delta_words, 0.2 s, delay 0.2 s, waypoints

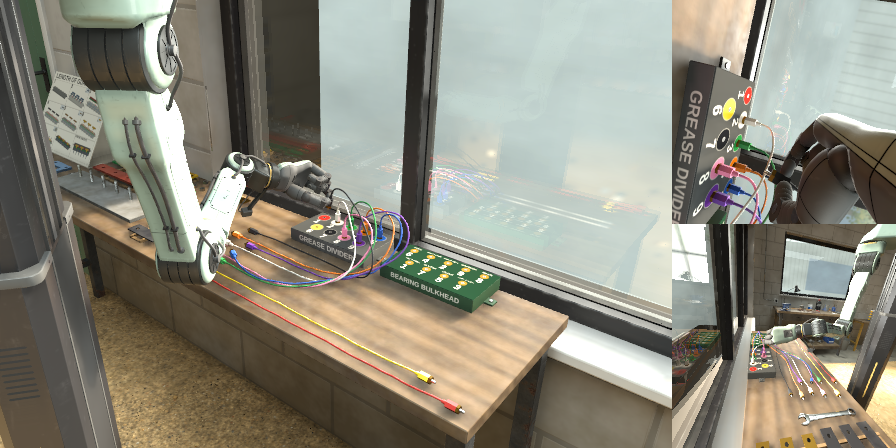R -10 601 1380, 88 43 -18, 23 -6 97, 0, tips 22 42 129, 25 68 131, 8 54 76, -14 51 68. Base. Camera 742, 0 44 90, 100 0 0

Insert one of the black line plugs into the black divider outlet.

R down 51 away 33 tipnear 4 ccw 20 tipright 11 close 1t504520489i503482488m500500499r500501499 B500500500
